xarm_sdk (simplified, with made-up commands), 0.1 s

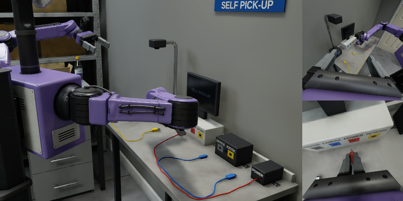R 545 -310 39, 49 -28 -83, -50 -87 0, 12. L 545 163 377, 10 -91 -39, -99 -6 -10, 94. Camera -506 -898 563, 78 55 -30, 58 -81 0
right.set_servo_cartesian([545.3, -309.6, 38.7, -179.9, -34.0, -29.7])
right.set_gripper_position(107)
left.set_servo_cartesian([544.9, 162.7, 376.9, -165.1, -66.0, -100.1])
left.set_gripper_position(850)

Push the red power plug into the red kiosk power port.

right.set_servo_cartesian([541.3, -322.2, 51.6, -180.1, -34.0, -28.3])
right.set_gripper_position(0)
left.set_servo_cartesian([544.7, 162.4, 377.0, -165.1, -66.0, -100.1])
